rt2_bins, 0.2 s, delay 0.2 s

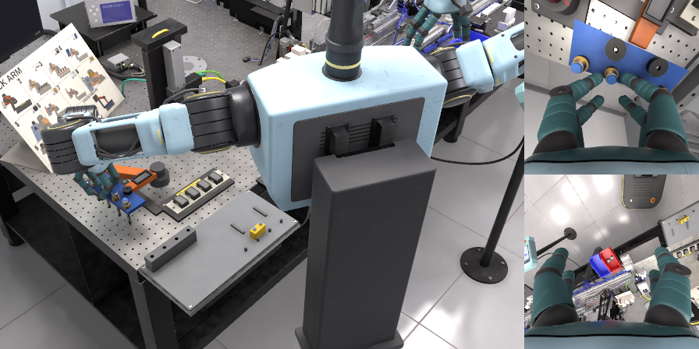R 290 -347 497, 0 0 -100, 0 100 0, 112, tips 19 -66 131, 19 66 131, -19 66 131, -19 -66 131. L 450 464 123, 0 0 -100, -62 -79 0, 22, tips 19 19 131, 19 -19 132, -19 -19 131, -19 19 131. Base. Camera -758 396 1180, 71 -22 -67, -30 -95 0

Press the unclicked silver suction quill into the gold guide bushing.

0 128 128 128 128 128 128 0 128 128 128 128 128 128 128 128 128 128 128 128 128 128 128 128 128 128 228 128 124 128 128 133 127 128 131 128 128 124 128 128 128 128
